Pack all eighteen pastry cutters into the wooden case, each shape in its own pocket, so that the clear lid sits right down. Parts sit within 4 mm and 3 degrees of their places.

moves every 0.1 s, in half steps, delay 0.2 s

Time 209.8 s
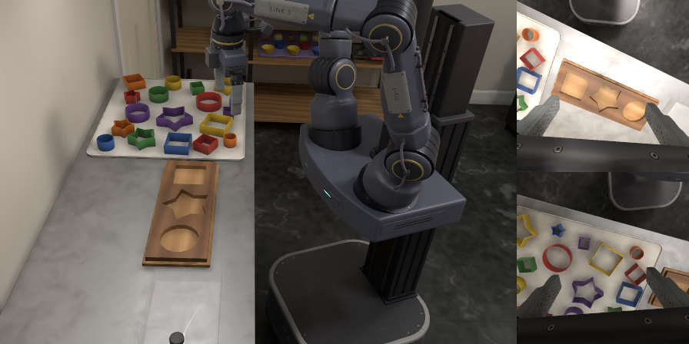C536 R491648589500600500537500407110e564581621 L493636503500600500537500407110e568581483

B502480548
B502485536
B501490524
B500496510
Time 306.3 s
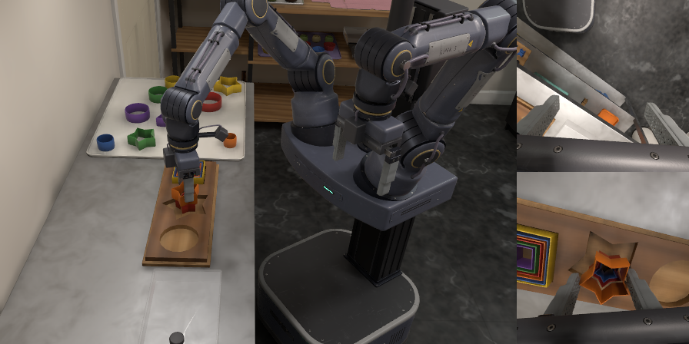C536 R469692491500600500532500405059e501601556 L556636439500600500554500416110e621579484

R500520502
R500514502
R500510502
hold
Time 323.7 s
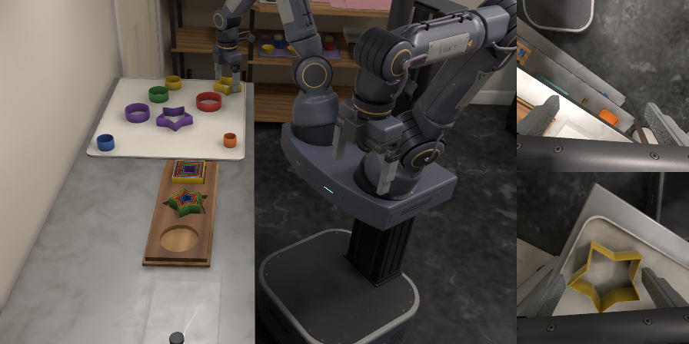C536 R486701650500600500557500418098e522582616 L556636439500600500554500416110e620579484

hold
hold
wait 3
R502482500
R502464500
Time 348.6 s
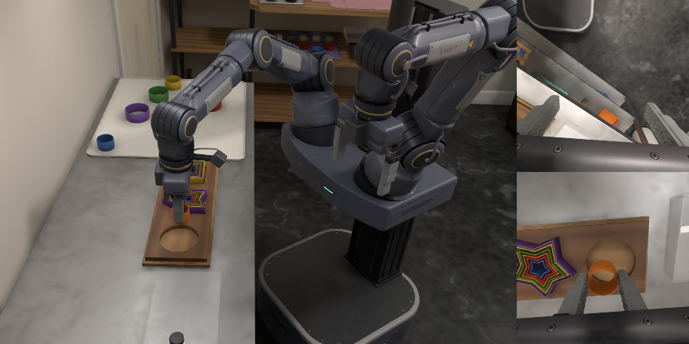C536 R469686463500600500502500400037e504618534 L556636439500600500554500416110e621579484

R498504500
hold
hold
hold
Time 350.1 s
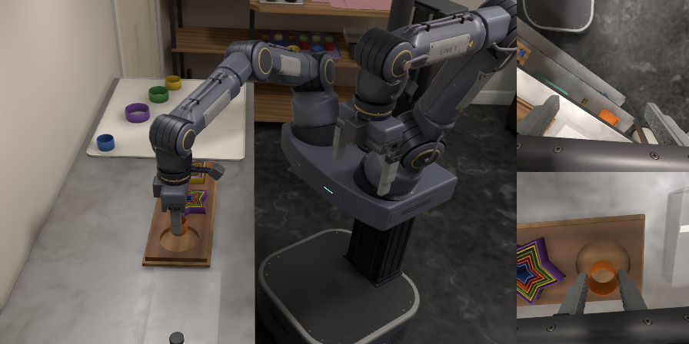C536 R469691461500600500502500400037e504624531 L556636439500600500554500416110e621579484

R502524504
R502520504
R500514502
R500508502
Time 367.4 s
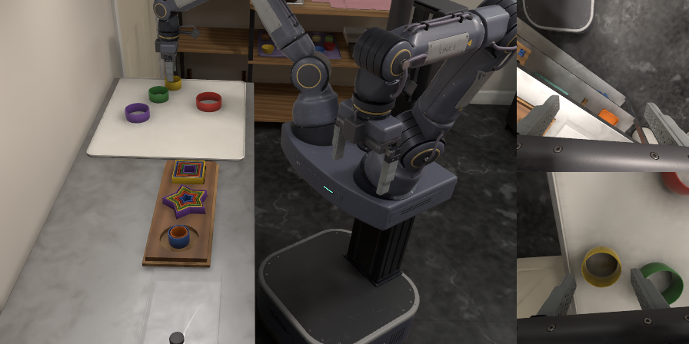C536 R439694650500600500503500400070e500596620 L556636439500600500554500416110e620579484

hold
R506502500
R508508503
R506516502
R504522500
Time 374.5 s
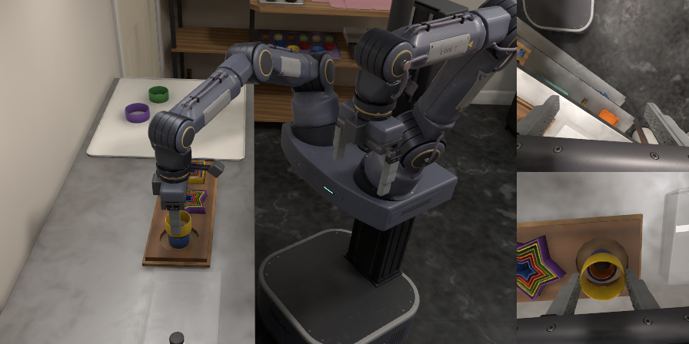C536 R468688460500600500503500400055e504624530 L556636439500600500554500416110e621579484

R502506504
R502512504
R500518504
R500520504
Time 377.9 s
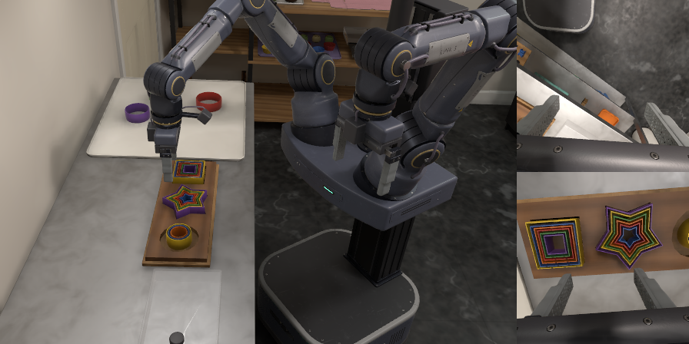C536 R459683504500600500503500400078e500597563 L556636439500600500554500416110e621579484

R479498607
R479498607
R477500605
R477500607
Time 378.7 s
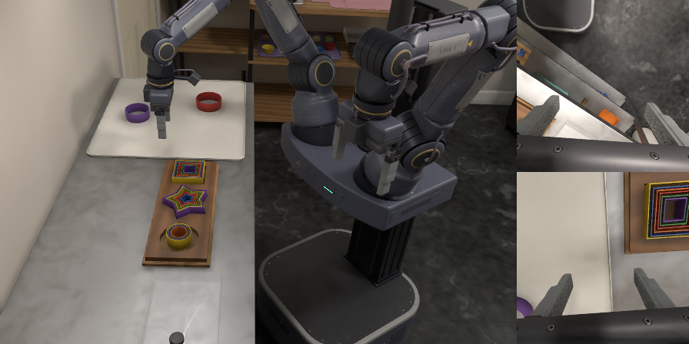C536 R448683550500600500503500400078e503588591 L556636439500600500554500416110e621579484

R479498605
R479500607
R479498605
R477498607
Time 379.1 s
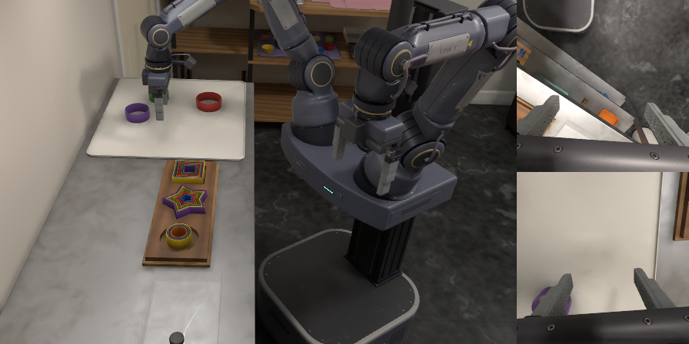C536 R444683572500600500503500400078e506587601 L556636439500600500554500416110e620579484

R477498607
R479500605
R479500603
R479502605
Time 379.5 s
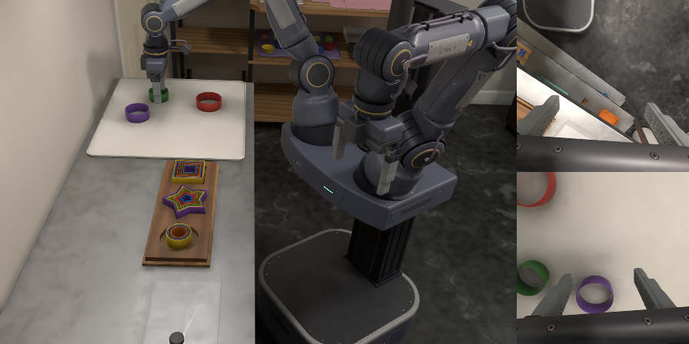C536 R438683595500600500503500400078e507587607 L556636439500600500554500416110e620579484

R479508605
R479518599
R482532581
R488542559
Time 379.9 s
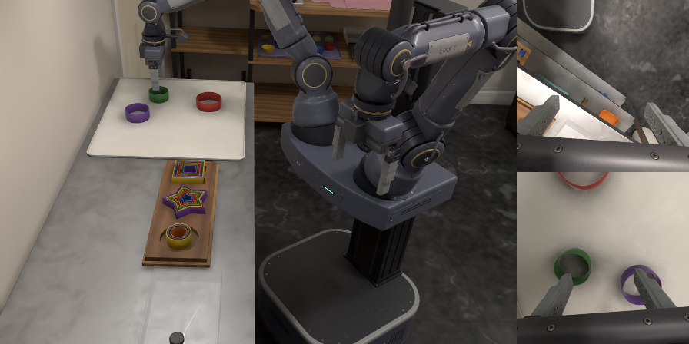C536 R433684618500600500503500400078e504590612 L556636439500600500554500416110e620579484

R493542536
R499532516
R502516502
hold
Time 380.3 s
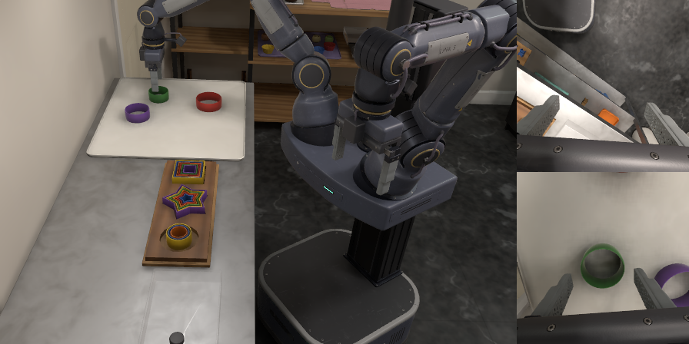C536 R431693629500600500503500400078e498596616 L556636440500600500554500416110e620579484

hold
R502498500
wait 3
R502498498
hold
hold
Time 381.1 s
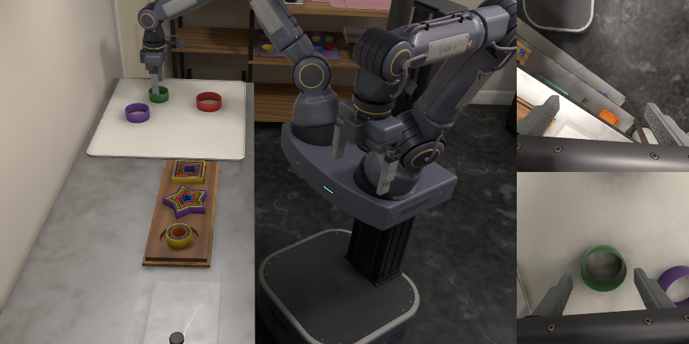C536 R431695629500600500503500400078e497596616 L556636439500600500554500416110e620579484

hold
R502512498
R502526498
R504530500
R502524500
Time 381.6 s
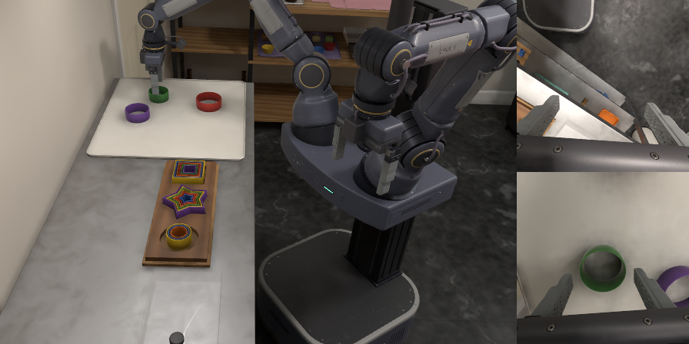C536 R431696628500600500503500400078e497597616 L556636439500600500554500416110e620579484

R504514500
hold
R502498500
hold
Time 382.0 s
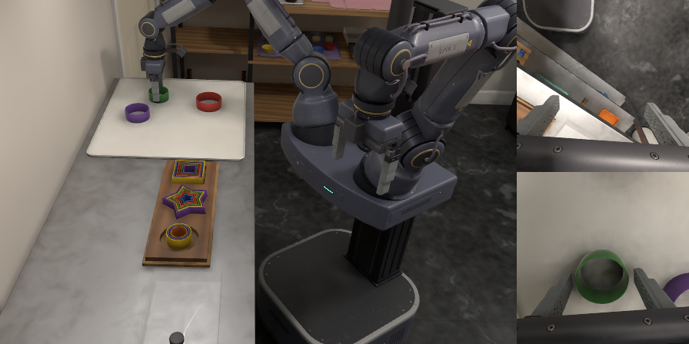C536 R431701628500600500503500400078e495599616 L556636439500600500554500416110e620579484

R502498500500500500480
R502498500
hold
hold
hold
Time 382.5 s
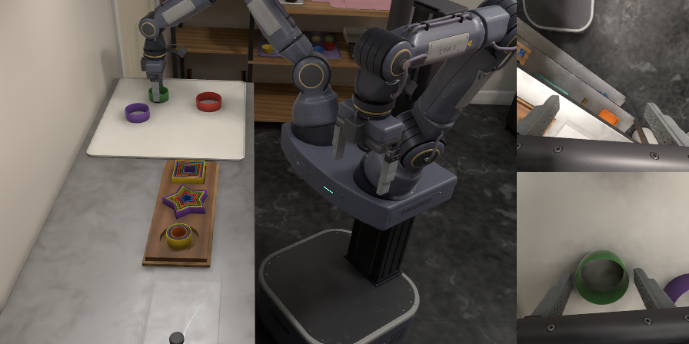C536 R431701628500600500503500400076e495599616 L556636439500600500554500416110e620579484

hold
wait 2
R502482500
R502462500
R502440494
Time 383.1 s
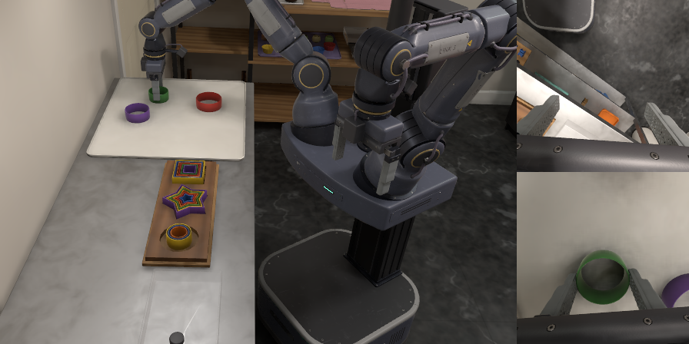C536 R431701628500600500503500400064e495599616 L556636439500600500554500416110e620579484

R505428484
R511434453
R519452423
R525472405
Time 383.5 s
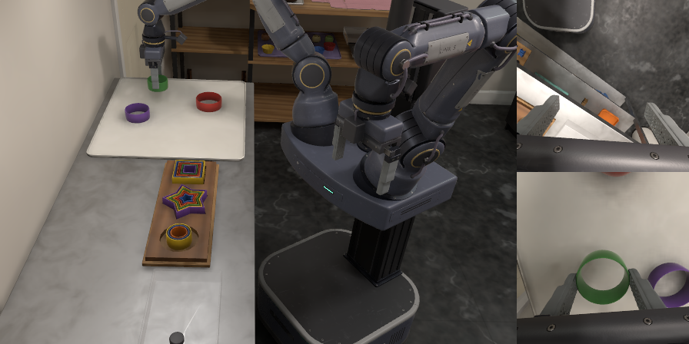C536 R431688626500600500503500400064e500594615 L556636440500600500554500416110e620579484

R525486398
R526494394
R525498396
R525498396
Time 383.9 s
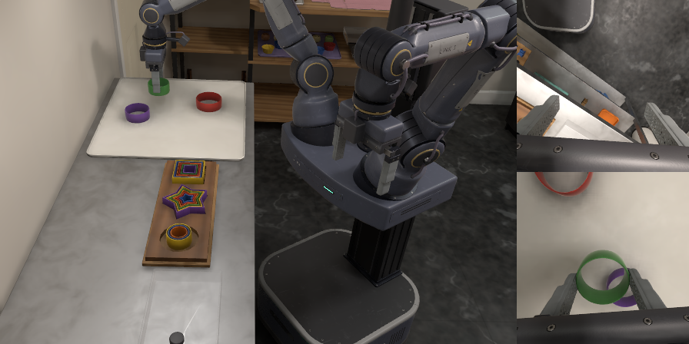C536 R436683605500600500503500400064e506589610 L556636439500600500554500416110e620579484

R525498396
R523498397
R525500396e492502475
R525498396
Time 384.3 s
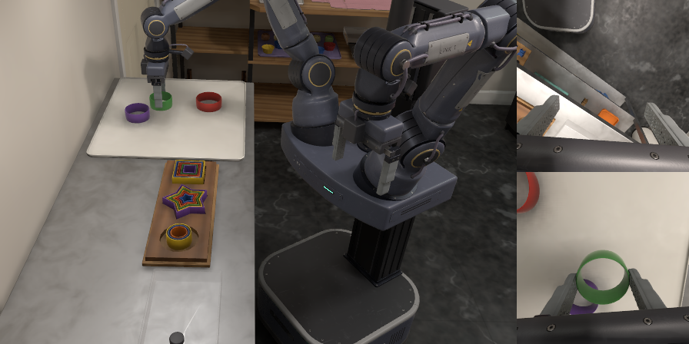C536 R441683582500600500503500400064e507587605 L556636439500600500554500416110e620579484

R525498400
R523498397
R523498397
R525498398
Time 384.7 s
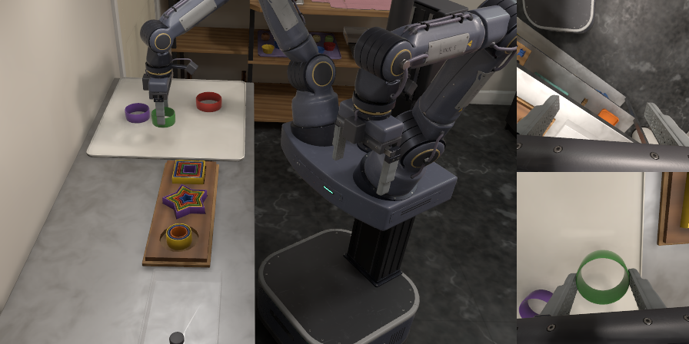C536 R446683559500600500503500400064e505587598 L556636439500600500554500416110e620579484

R525500396
R525500398
R525498398
R525498398
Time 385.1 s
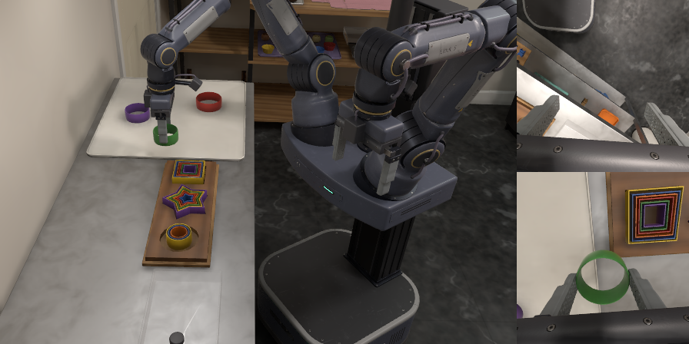C536 R451683537500600501503501400064e502589587 L556636439500600500554500416110e621579484

R523498397
R523500395
R525500398
R525498401
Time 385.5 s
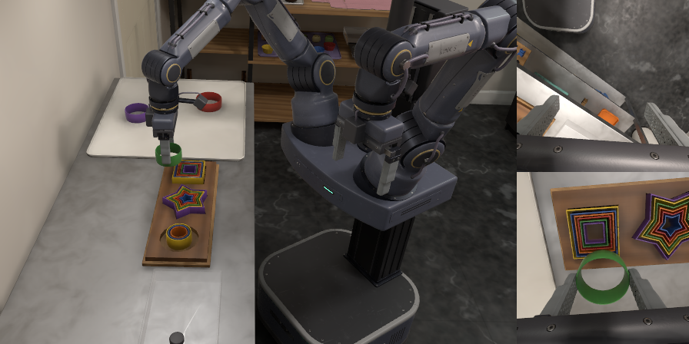C536 R456683514500600501503501400064e500593574 L556636439500600500554500416110e621579484

R525498398
R523498399
R523500397
R523502399
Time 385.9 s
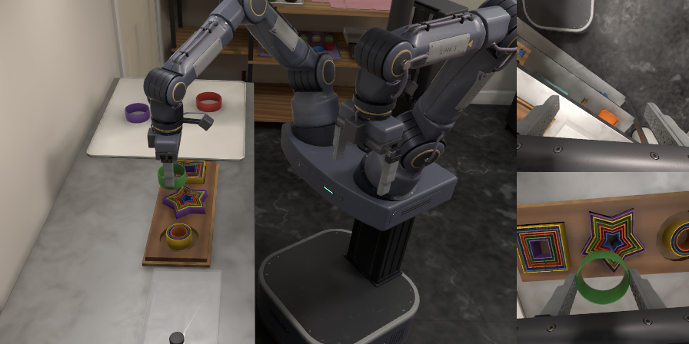C536 R462683492500600501503501400064e500600558 L556636439500600500554500416110e621579484

R525504400
R522510411
R517516429
R511520453
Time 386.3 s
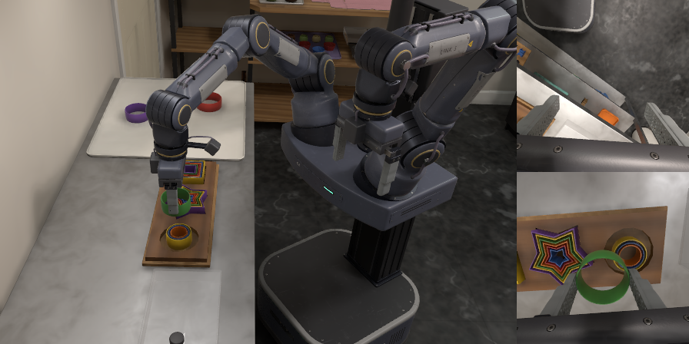C536 R467684470500600501503501400064e503612540 L556636439500600500554500416110e621579484

R506522476
R501512492
hold
hold
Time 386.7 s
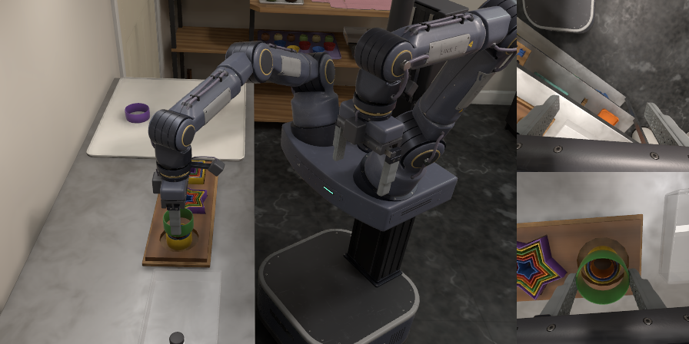C536 R469688460500600500503501400064e505624530 L556636439500600500554500416110e621579484

hold
hold
hold
R500500506
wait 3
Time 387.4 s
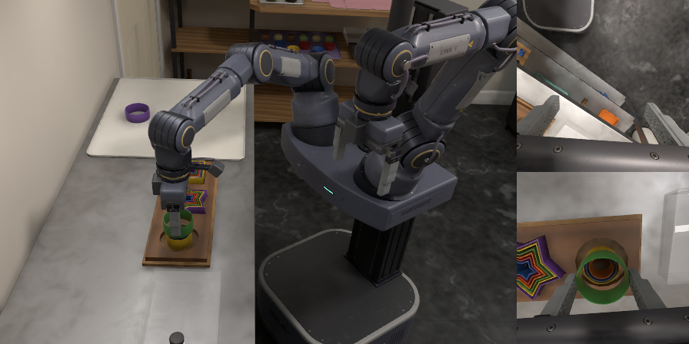C536 R468688460500600500503500400064e505625530 L556636439500600500554500416110e621579484

R502506504
R502514506
R500520506
R500520502
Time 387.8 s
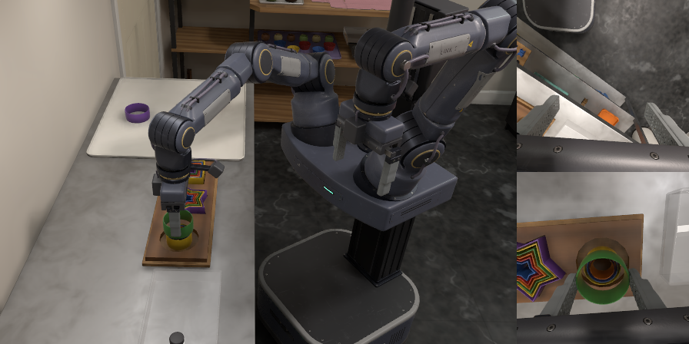C536 R468690461500600500503500400064e504624530 L556636439500600500554500416110e621579484

R500524502
R500524502
R500522504
R502518502
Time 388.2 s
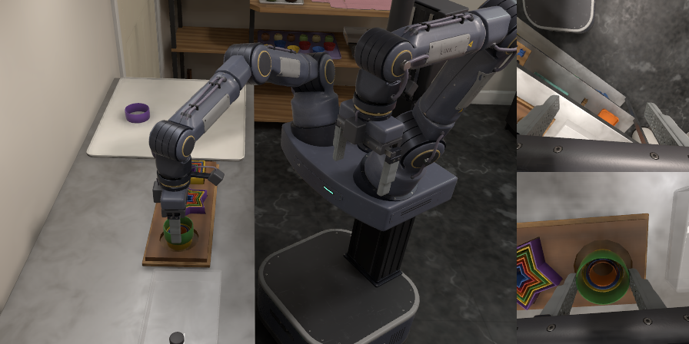C536 R468695461500600500503500400064e504625530 L556636439500600500554500416110e621579484

R502514502
R502510502
hold
hold
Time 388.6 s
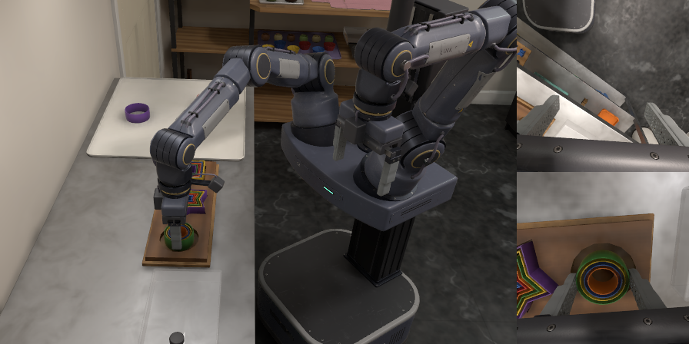C536 R468699461500600500503500400064e503626530 L556636439500600500554500416110e621579484

R500500502500500500510
R500500502500500500509
hold
hold
hold
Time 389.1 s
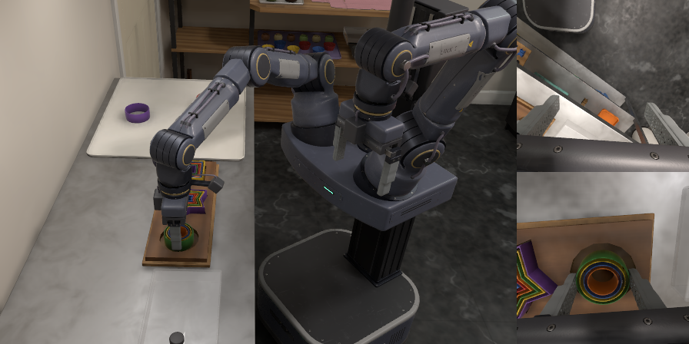C536 R468699461500600500503500400064e503627530 L556636439500600500554500416110e621579484

hold
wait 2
R502482504
R500462506
R497444514
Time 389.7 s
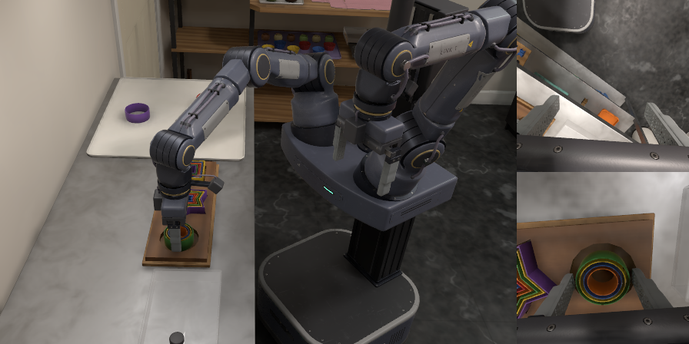C536 R468699461500600500503500400073e503627530 L556636439500600500554500416110e621579484

R492434528
R482444557
R470458584500500500515e477432571
R467476598
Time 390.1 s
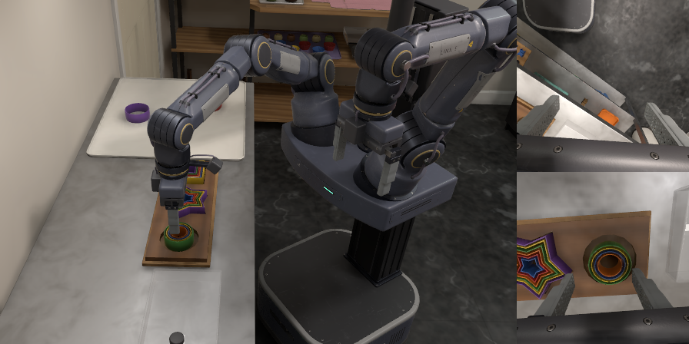C536 R467687465500600500503500400073e504621533 L556636439500600500554500416110e621579484

R465488602
R465496602
R465498602
R465498602
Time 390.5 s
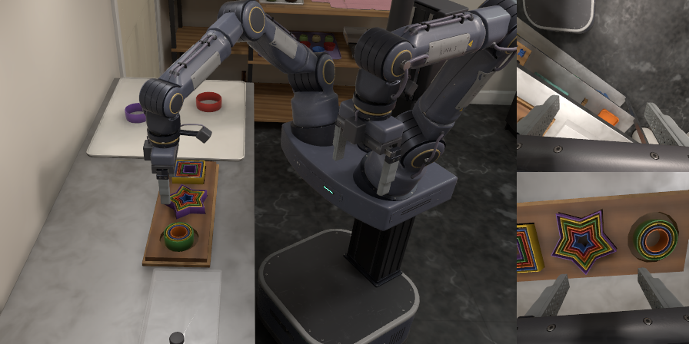C536 R460683485500600500503500400088e499607549 L556636439500600500554500416110e621579484

R467498600
R465498602
R465498600
R465498600
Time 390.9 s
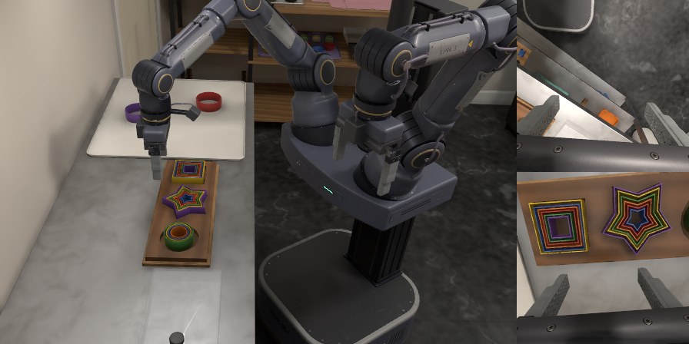C536 R452683507500600500503500400088e497599564 L556636439500600500554500416110e621579484

R467498600
R465500602
R467500600
R465498600
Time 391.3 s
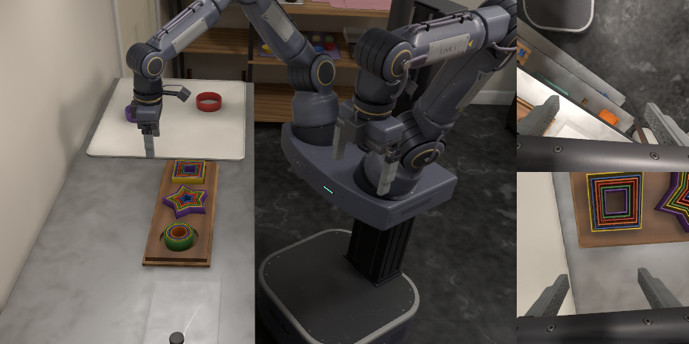C536 R444683528500600500503500400088e497595577 L556636439500600500554500416110e621579484

R465498600
R467498600500500500500
R467498598
R467500600
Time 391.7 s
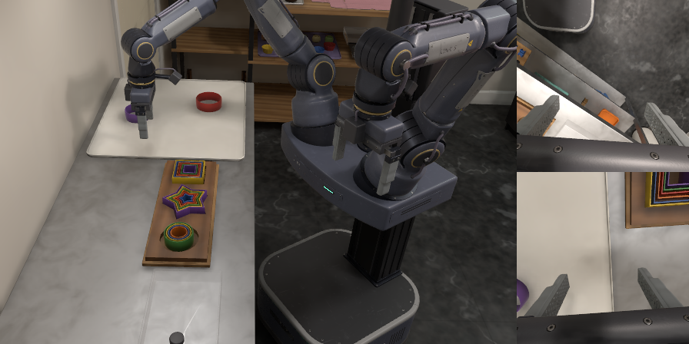C536 R436683550500600500503500400088e497593588 L556636439500600500554500416110e621579484

R465500602
R465500602
R465500600
R467508598
